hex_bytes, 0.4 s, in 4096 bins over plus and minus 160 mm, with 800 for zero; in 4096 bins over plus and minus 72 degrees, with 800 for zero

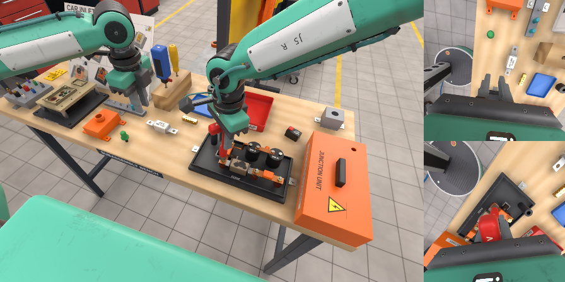R 34 415 344, 0 100 0, -45 0 89, 21. L -195 376 441, 0 100 0, 38 0 92, 18. Base. Camera 546, 0 77 64, 100 0 0

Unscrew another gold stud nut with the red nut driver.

7FF7F98548027FDA39FFF800800800800800800D4F800800800
